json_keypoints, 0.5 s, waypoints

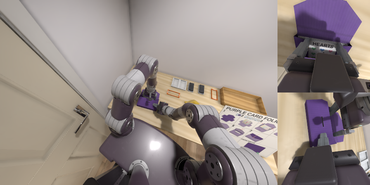R 369 122 836, 24 74 -63, 78 24 58, 0. L 419 207 804, 1 1 -100, 29 -96 0, 94. Base. Camera -2 39 1586, 45 30 -84, 56 -83 0
{"right": {"points": [340.1, 33.4, 911.3, 361.3, 119.9, 830.3, 376.9, 124.7, 841.9]}, "left": {"points": [417.5, 205.5, 923.9, 436.0, 152.1, 803.6, 402.4, 261.0, 804.2]}, "base": [0.0, 0.0, 0.000]}

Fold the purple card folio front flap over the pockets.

{"right": {"points": [361.4, 41.6, 904.1, 362.8, 121.8, 814.3, 380.7, 127.3, 821.8]}, "left": {"points": [417.0, 205.6, 920.0, 435.1, 152.0, 799.8, 401.6, 261.0, 800.3]}, "base": [0.0, 0.1, 0.000]}
